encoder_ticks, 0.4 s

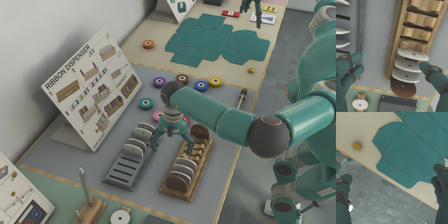R joints 127 114 -85 120 110 -96 89, 379 -401 983, 0 0 -100, 57 -82 0, 126, tips 0 -75 146, 12 74 147, -12 74 147. L joints 122 92 -99 101 104 -78 38, 506 369 890, 1 0 -100, -100 -9 -1, 91, tips 0 54 145, 12 -54 147, -12 -54 147. Torso joints 383. Base. Camera 284 1079 1750, 23 -69 -68, -95 -31 -1
3491,3346,1078,3412,3305,953,3060,126,0,-75,146,12,74,147,-12,74,147,3441,3089,926,3200,3234,1157,2479,91,0,54,145,12,-54,147,-12,-54,147,383,0,0,2048

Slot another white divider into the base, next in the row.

3489,3345,1076,3413,3304,956,3060,126,0,-75,146,12,74,147,-12,74,147,3424,2897,923,2876,3282,1135,2344,91,0,54,145,12,-54,147,-12,-55,147,384,0,0,2048
